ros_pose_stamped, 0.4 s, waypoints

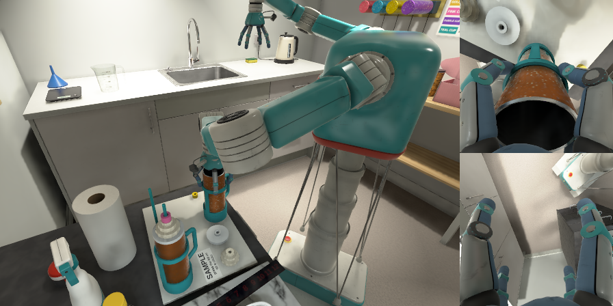R 509 -199 503, 0 0 -100, 0 100 0, 126, tips 0 -73 123, 72 0 123, 0 72 123, -72 0 123. L 367 364 152, -1 0 -100, 78 62 0, 77, tips 0 45 122, 47 0 123, 0 -45 122, -44 0 122. Base. Camera 3 889 662, 43 -74 -53, -87 -50 0
right_pose: {position: {x: 0.5093, y: -0.1993, z: 0.5029}, orientation: {x: -0.001, y: -1.000, z: -0.001, w: 0.000}}
right_gripper: {position: 0.1261}
right_thumb: {thumb_x: 0.0000, thumb_y: -0.0726, thumb_z: 0.1232}
right_index: {index_x: 0.0724, index_y: 0.0000, index_z: 0.1233}
right_middle: {middle_x: 0.0000, middle_y: 0.0724, middle_z: 0.1233}
right_ring: {ring_x: -0.0724, ring_y: 0.0000, ring_z: 0.1233}
left_pose: {position: {x: 0.3669, y: 0.3640, z: 0.1525}, orientation: {x: -0.433, y: -0.901, z: -0.001, w: 0.003}}
left_gripper: {position: 0.0772}
left_thumb: {thumb_x: 0.0000, thumb_y: 0.0452, thumb_z: 0.1224}
left_index: {index_x: 0.0471, index_y: 0.0000, index_z: 0.1226}
left_middle: {middle_x: 0.0000, middle_y: -0.0454, middle_z: 0.1225}
left_ring: {ring_x: -0.0437, ring_y: 0.0000, ring_z: 0.1222}
base: {forward: 0.0000, left: 0.0000, turn_left: 0.000}

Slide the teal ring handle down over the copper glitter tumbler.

right_pose: {position: {x: 0.5114, y: -0.1982, z: 0.5021}, orientation: {x: -0.001, y: -1.000, z: -0.001, w: 0.001}}
left_pose: {position: {x: 0.3650, y: 0.3641, z: 0.1517}, orientation: {x: -0.433, y: -0.901, z: 0.005, w: 0.008}}
left_gripper: {position: 0.0804}
left_thumb: {thumb_x: 0.0000, thumb_y: 0.0479, thumb_z: 0.1223}
left_index: {index_x: 0.0495, index_y: 0.0000, index_z: 0.1227}
left_middle: {middle_x: 0.0000, middle_y: -0.0477, middle_z: 0.1226}
left_ring: {ring_x: -0.0462, ring_y: 0.0000, ring_z: 0.1223}
